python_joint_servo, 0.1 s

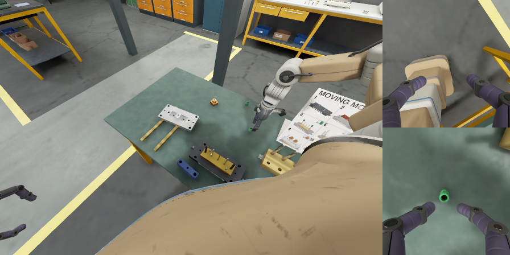R joints 94 71 -126 96 -59 -2 -19, 302 -499 67, -1 0 -100, -69 72 1, 31, tips 0 -24 146, 0 23 147. L joints 113 70 -122 122 -77 1 -50, 289 416 172, 0 0 -100, 98 -18 0, 58, tips 0 38 145, 0 -37 146. Torso joints 614. Base. Head -24 56. Camera 80 -30 631, 51 -23 -83, -41 -91 0
right.servo_j([1.646, 1.236, -2.192, 1.681, -1.024, -0.033, -0.339])
right.gripper.move(0.031)
right.move_thumb(0.000, -0.024, 0.146)
right.move_index(0.000, 0.023, 0.147)
left.servo_j([1.974, 1.223, -2.123, 2.130, -1.351, 0.024, -0.875])
left.gripper.move(0.058)
left.move_thumb(0.000, 0.038, 0.145)
left.move_index(0.000, -0.037, 0.146)
torso.move(0.614)
base.move(0.000, 0.000, 0.000)
head.move(-0.426, 0.976)

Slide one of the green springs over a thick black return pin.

right.servo_j([1.559, 1.238, -2.120, 1.639, -1.011, -0.045, -0.384])
left.move_thumb(0.000, 0.038, 0.146)
left.move_index(0.000, -0.037, 0.147)
